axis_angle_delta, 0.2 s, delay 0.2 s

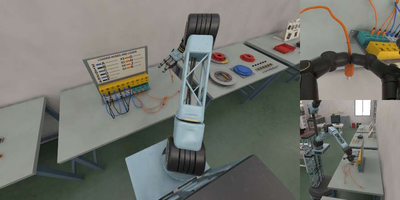R 749 -347 277, 13 43 -89, -27 88 38, 0, tips 0 -12 159, 30 94 176, 0 10 162, -30 95 176. Base. Camera 9 172 914, 57 -25 -78, -41 -91 0

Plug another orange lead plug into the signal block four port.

position: -3.6 8.0 -9.4; rotation: 0.52 0.81 -0.27 7.7; thumb: 0.0 2.1 -1.6; index: 0.0 0.0 0.0; middle: 0.0 -3.4 -2.8; ring: 0.0 0.0 0.0
base: 0.0 0.0 0.0
